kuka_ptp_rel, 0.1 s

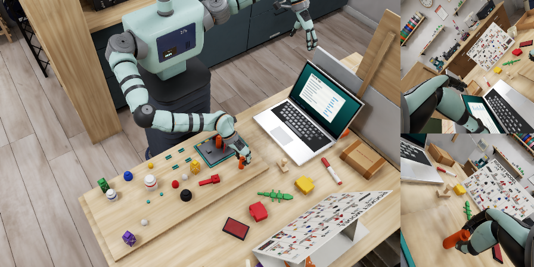R joints 73 29 -80 80 59 -65 84, 566 -9 84, 4 1 -100, 97 26 4, 19, tips 12 22 105, 17 55 106, 3 52 105. L joints 83 95 -47 111 123 -101 71, 437 340 440, 0 0 -100, -100 0 0, 81, tips 13 10 103, 18 -89 104, 3 -90 105. Torso joints 352. Base. Camera 1097 -550 1254, -51 32 -80, 56 83 -2

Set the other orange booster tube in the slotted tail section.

R: PTP_REL {A1 0.41, A2 0.35, A3 0.24, A4 0.59, A5 0.63, A6 -0.60, A7 0.08}
R: GRIP(2.6)
R: SET_thumb({thumb_x 1.1, thumb_y 5.5, thumb_z -2.1})
R: SET_index({index_x 0.0, index_y -2.4, index_z -1.1})
R: SET_middle({middle_x 0.0, middle_y -1.5, middle_z -1.1})
